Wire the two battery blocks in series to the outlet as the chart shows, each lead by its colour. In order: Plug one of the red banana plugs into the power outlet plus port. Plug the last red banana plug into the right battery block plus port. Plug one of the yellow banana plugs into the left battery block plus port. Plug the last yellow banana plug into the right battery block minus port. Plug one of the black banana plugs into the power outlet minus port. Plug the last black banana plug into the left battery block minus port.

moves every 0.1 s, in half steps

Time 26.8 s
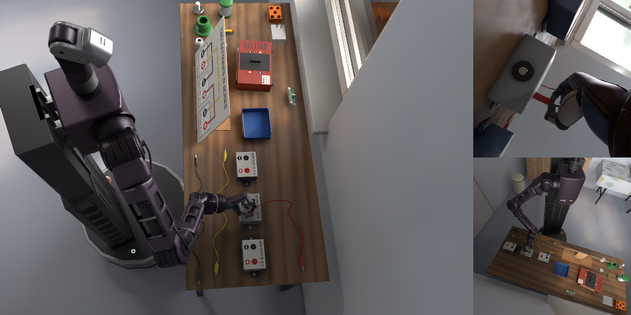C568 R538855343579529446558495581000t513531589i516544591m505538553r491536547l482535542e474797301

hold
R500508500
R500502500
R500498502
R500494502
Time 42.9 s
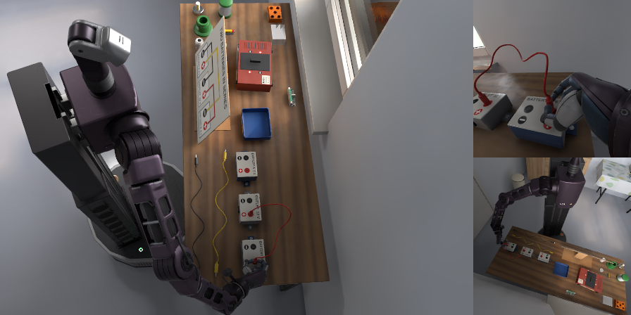C568 R539860303508564576600492496005t517525591i516548593m506538552r491536547l482535543e476784291

Rt498496500m500499506r500497503l500498504
R498492502t498501500i499505499m500498506r500498505l500499503
R498486502m500499506r500499503l501499504
R498480504m500500504r500500502l501499503
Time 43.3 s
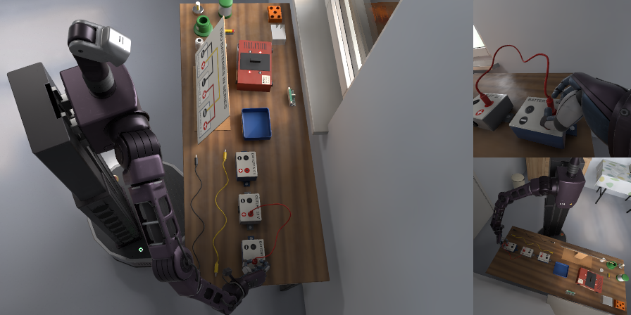C568 R539859304508564576600491496012t515521591i515556592m506536558r491534551l481534546e476783290

R498478504m500501503r500500502l501499503
R500482504
Rt500501500i500499500r500500502
Rr500500502l500500501
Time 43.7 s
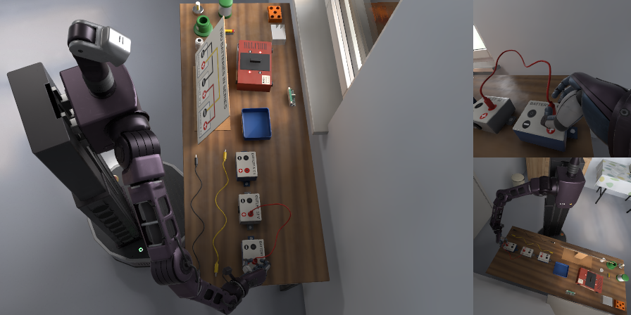C568 R539855304508565576600491496011t515523591i514556591m506537562r491534554l482533549e476779288

hold
hold
Rt500504500i501495500
hold
Rt500504500i501495500
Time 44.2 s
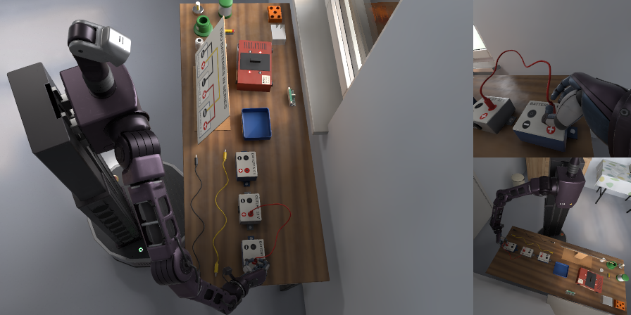C568 R539855304508564576600491496006t515526591i515552592m506537562r491534555l482533550e476779288

Ri500495500
Rt500502500i500495500
Rt499497500i500495500
Ri501495500
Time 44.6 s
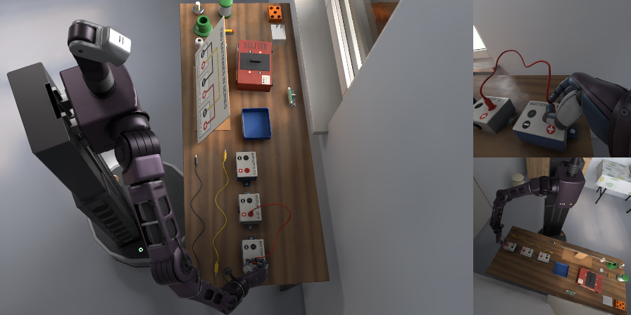C568 R539855304508564576600491496002t515527591i516545592m506537562r491534555l482533550e476779288

Rt500502499i500498499
Rt501509496i501494496m500500498r500500499l500500498
Rt502515493i502490492m500500497r500500497l501500498
Rt502516492i503488491
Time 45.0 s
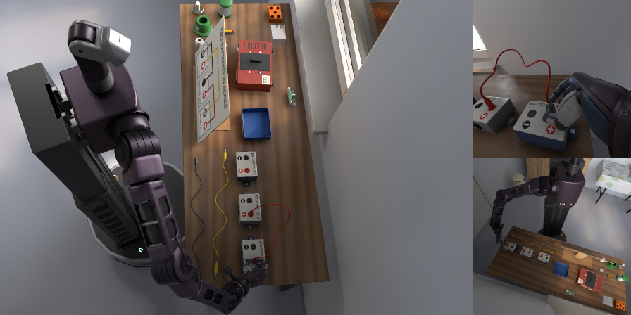C568 R539855304508564576600491496000t515528590i516544591m506537560r491534554l482533549e476779288

Ri503487491m500500497r500500498l501501498
Rr500500498
R500500502t502516491m500500497r500500498l500500498
Ri503486490r500500498l500500498
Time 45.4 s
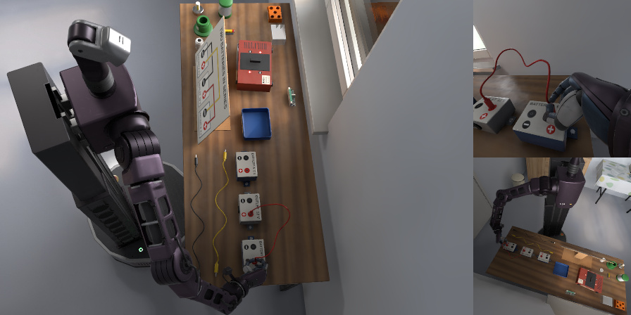C568 R539855304508564576600491496000t515529591i516544592m506537557r492534551l482533546e476779288

hold
Rt502518490i503485489m500500498r500501498l500500498
Rt502518489m500500498r500501498l500501498
R502500504m500500498
Rt502518489i503484488m500501498r500501499
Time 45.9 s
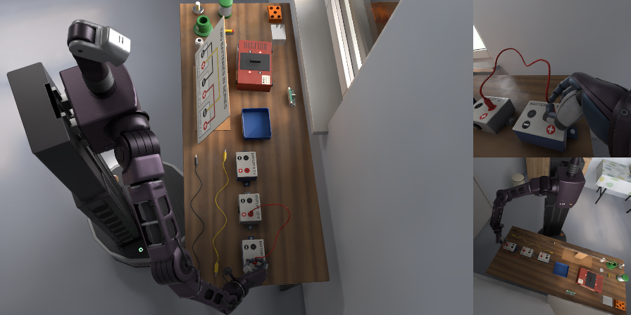C568 R539855304508564576600491496000t515529591i516544592m506537554r492535548l482534543e476779288

R502502502
R500504502
R498510502
R498518502r500501499l500501499
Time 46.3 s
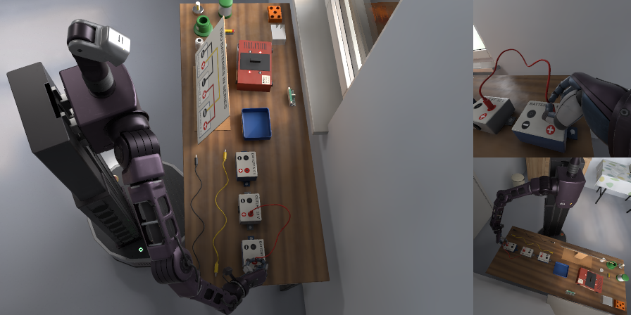C568 R539856304508564576600491496000t516529591i516544591m506538552r492535548l482534543e476780289

R496522500
R494522500
R494522498
hold
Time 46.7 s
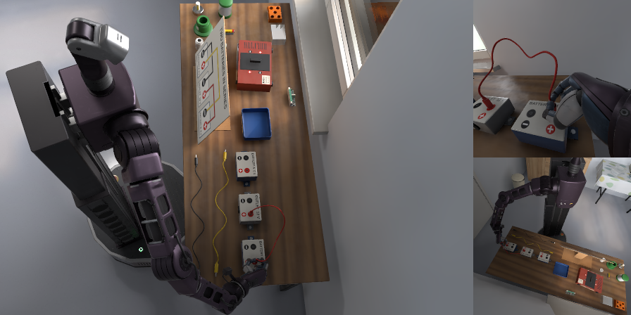C568 R540857304509564577599490496000t517532588i517544590m506538552r492536547l482535542e476783290

hold
hold
hold
hold
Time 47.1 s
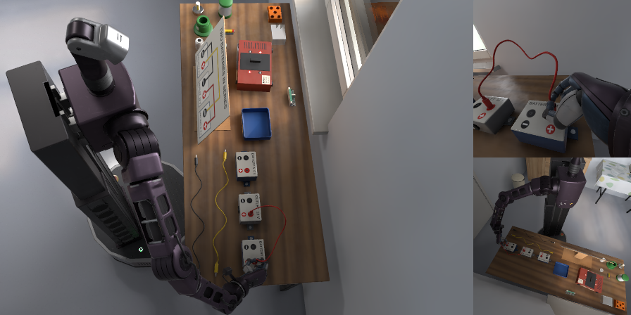C568 R540857304509564576599490496000t517532588i517544590m506538552r492536547l482535542e476783290

hold
hold
R494522500
R492522500
R490524499t500515493i503485491
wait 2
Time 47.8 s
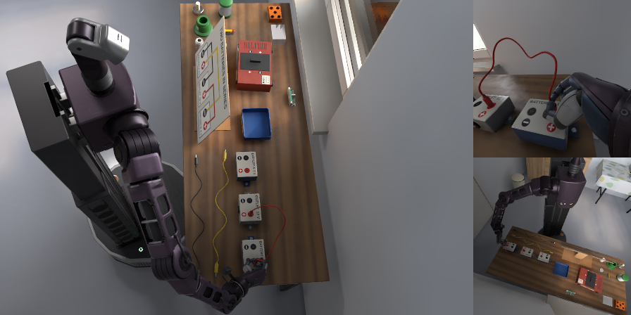C568 R539857304509564576599490496000t517532588i516544590m506538552r492536547l482535542e476783290

hold
R494520496
hold
hold
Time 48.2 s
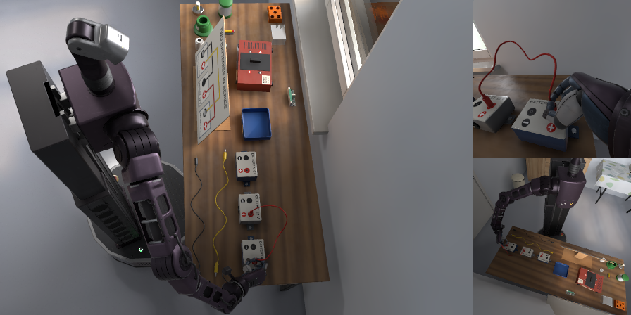C568 R539857304509564576599490497000t517532588i516544590m506538552r492536547l482535542e476783290

hold
R494514498
R494510498
R496504500
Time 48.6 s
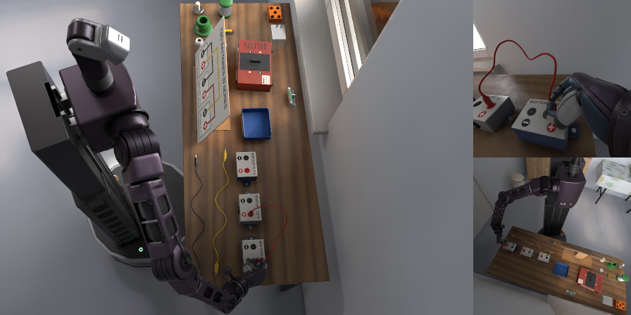C568 R539857304509564576599490496000t516532588i516544590m506538552r492536547l482535542e476783290

R498498500
R498496502
R498494502500500500500
hold
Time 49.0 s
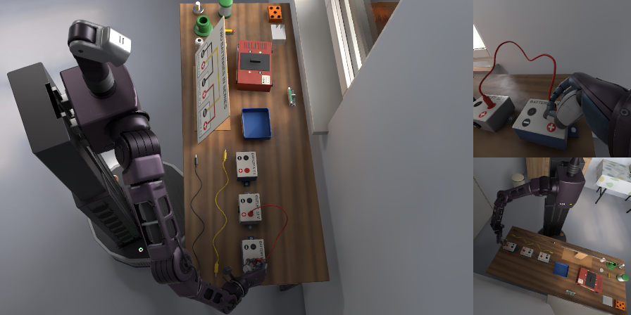C568 R539857304508564576600491496000t516532589i516544592m506538552r492536547l482535542e476781289

hold
Rt501513493i503486490
Rt500509496i502490494
Rt500507497i502492495
R500498502t500504499i501495497m500500501l500500501
R500502502t499492504i499508503m500500502r500499501l500500502
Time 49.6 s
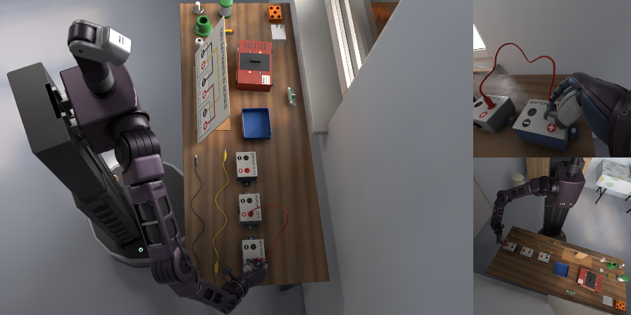C568 R539857304508564576600491496000t515531590i516545592m506538553r492536547l481535543e476780289

Rt498478506i497524505m500499505r500498506l500499504
Rt498474506i497529505m500497508r500499505l500498504
R498498498i498521502m499499507r500499503
R496496492r500500502l500500501
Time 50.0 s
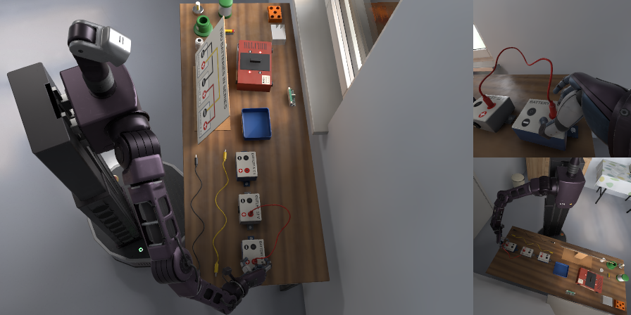C568 R539857304508564576600491496034t513507597i513572598m506536560r492534552l481533547e476781289

R491492483m500501502r500499504l501499503
R481490473r500500503
R465488474498500500500
R447486483
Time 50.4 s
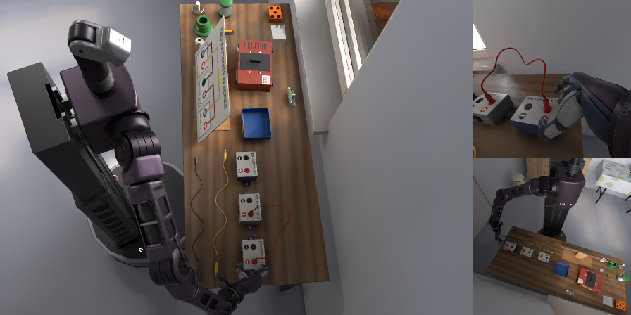C568 R534855299508565576600491496039t513504597i513574597m506537562r492534555l482532550e474779288

R435486509496500502500
R430488540492502502500
R434494571490502503500e495436480
R441498595490500503500e524442493
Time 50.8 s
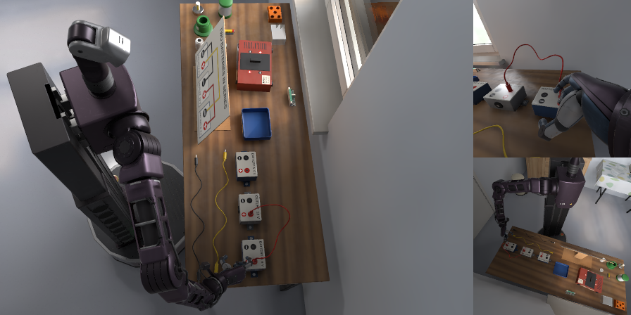C568 R522853305509568573600492496039t513504597i513574597m506537562r492534555l482532550e471767283

R448500607490500505500e554456507
R450502609488502505500e553470513
R450504607488502505500e530490510
R452502608488502503500e508508504
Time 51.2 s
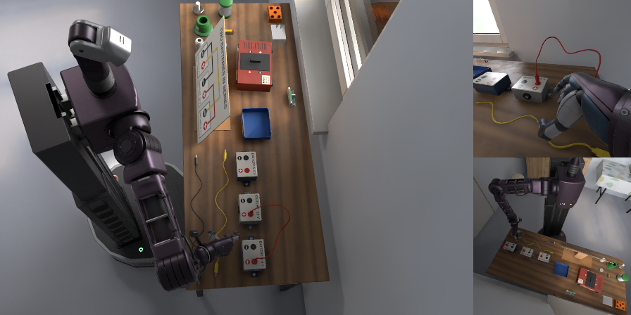C568 R512854326507574567600495495039t513504597i513574597m506537562r492534555l482532550e480761284

R458502610488500503500e486526499
R466506610488500503500e470544498
R478512611488500505500e456566502
R490514616488502503500e457584512
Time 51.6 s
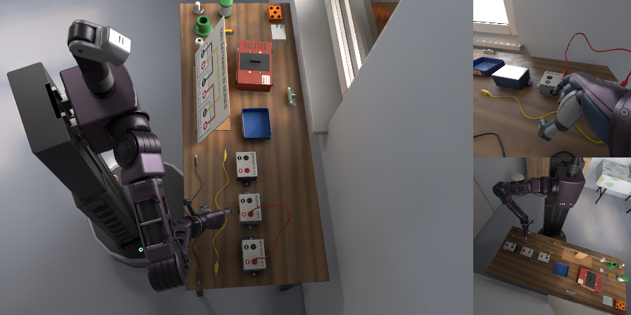C568 R505856350506580560600497494039t513504597i513574597m506537562r492534555l482532550e474769284

R500516618488502503500
R506520618488500505500
R508522619488500505500
R508522617488500503500
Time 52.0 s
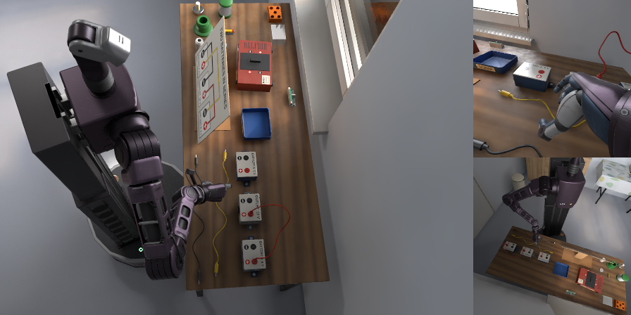C568 R506860374504584553600500492039t513504597i513574597m506537562r492534555l482532550e470790292

R506518610488500503500
R507516601490500503500
R506514580492500504500
R503510556494500502500
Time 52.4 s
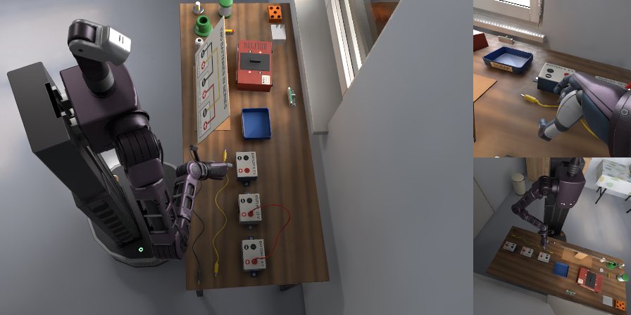C568 R507863391503587548600501492039t513504597i513574597m506537562r492534555l482532550e471807307

R502506530496500502500
hold
hold
hold
hold
